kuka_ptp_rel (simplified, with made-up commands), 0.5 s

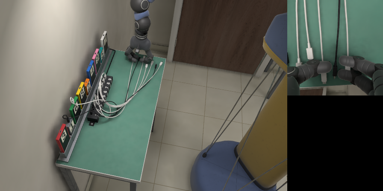R joints -4 78 -34 104 -54 -23 141, 435 -649 805, 4 -4 -100, 76 -65 5, 12, tips 0 -18 159, 15 17 160, -15 16 160. Torso joints 929. Base. Camera 896 324 1889, -28 -54 -79, -91 41 4

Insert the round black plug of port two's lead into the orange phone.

PTP_REL {A1 -0.04, A2 0.08, A3 0.01, A4 -0.19, A5 0.17, A6 0.64, A7 -0.71}
GRIP(4.8)
SET_thumb({thumb_x 0.0, thumb_y 5.3, thumb_z -0.3})
SET_index({index_x 0.0, index_y -5.3, index_z -0.2})
SET_middle({middle_x 0.0, middle_y -8.1, middle_z -1.8})
